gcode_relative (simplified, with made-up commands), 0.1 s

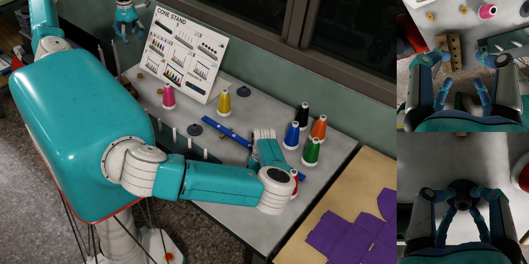R 463 -251 25, -1 -1 -100, -54 -84 1, 38, tips 0 -25 123, 24 0 123, 0 26 123, -25 0 123. L 360 392 326, 1 0 -100, 66 -75 0, 58, tips 0 35 123, 35 0 123, 0 -36 123, -36 0 123. Base. Camera -171 -786 1116, 40 56 -72, 81 -59 -1

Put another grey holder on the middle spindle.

T1 G91 G1 X0.6 Y-0.4 Z-1.2 A0.0 B0.0 C0.0 S31.5
T1 M100 (index) -1.4 0.0 0.0
T1 M100 (middle) 0.0 -1.1 0.0
T1 M100 (ring) 1.4 0.0 0.0
T2 G91 G1 X0.0 Y0.0 Z0.0 A0.0 B0.0 C0.0 S57.8
